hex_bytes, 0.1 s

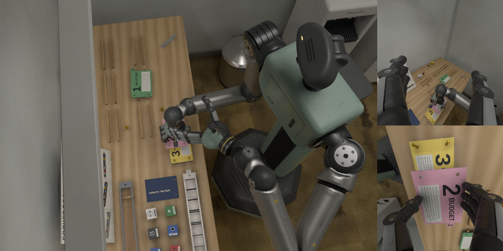R -69 1666 548, 1 100 -1, -99 0 -15, 80, tips 0 -46 145, 23 51 147, 0 51 147, -23 51 147. L -2 1135 434, -71 24 67, 68 -4 73, 126, tips 0 76 145, 23 -74 147, 0 -74 147, -23 -74 147. Base. Camera 1758, -1 94 33, 100 1 0

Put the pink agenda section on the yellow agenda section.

8927D382D8017F47F67C98008008008008008008008008008008008008008017FB800800800000800800800800800800800800800800800800800800800
